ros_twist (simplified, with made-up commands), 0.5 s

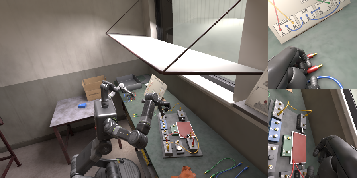R 481 -299 273, 19 -25 -95, 79 61 0, 14, tips 17 27 107, 17 67 108, 6 44 74, -10 40 66, -22 39 59. L 406 545 -1, -8 -33 -94, -96 27 -1, 12, tips 18 -28 106, 18 -67 108, 6 -44 74, -10 -40 66, -21 -39 59. Base. Camera 23 -1288 1025, 21 88 -42, 95 -29 -13

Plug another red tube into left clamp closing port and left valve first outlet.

right_twist: {linear: {x: 0.000, y: 0.000, z: 0.000}, angular: {x: 0.00, y: 0.00, z: 0.00}}
right_gripper: {position: 0.014}
right_thumb: {thumb_x: 0.000, thumb_y: 0.000, thumb_z: 0.000}
right_index: {index_x: 0.000, index_y: 0.000, index_z: 0.000}
right_middle: {middle_x: 0.000, middle_y: 0.000, middle_z: 0.000}
right_ring: {ring_x: 0.000, ring_y: 0.000, ring_z: 0.000}
right_little: {little_x: 0.000, little_y: 0.000, little_z: 0.000}
left_twist: {linear: {x: -0.003, y: 0.000, z: -0.004}, angular: {x: 0.00, y: 0.00, z: 0.00}}
left_gripper: {position: 0.004}
left_thumb: {thumb_x: 0.000, thumb_y: -0.007, thumb_z: -0.001}
left_index: {index_x: 0.001, index_y: 0.016, index_z: 0.000}
left_middle: {middle_x: 0.000, middle_y: 0.000, middle_z: 0.000}
left_ring: {ring_x: 0.000, ring_y: 0.000, ring_z: 0.000}
left_little: {little_x: 0.000, little_y: 0.000, little_z: 0.000}
cmd_vel: {linear: {x: 0.000, y: 0.000}, angular: {z: 0.000}}
